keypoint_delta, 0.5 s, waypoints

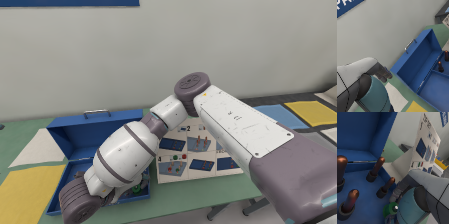R -143 611 193, 7 100 3, 77 -7 63, 30, tips 21 33 154, 30 83 155, 5 83 154. L -553 292 196, -1 100 1, -28 1 -96, 119, tips 22 14 152, 30 -130 154, 6 -130 154. Base. Head -10 42. Camera 648, 0 67 74, 100 0 0

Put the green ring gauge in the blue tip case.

R500500500495500496506499505t500497500i500502500m500507500 L500500500 B500500500 E503499
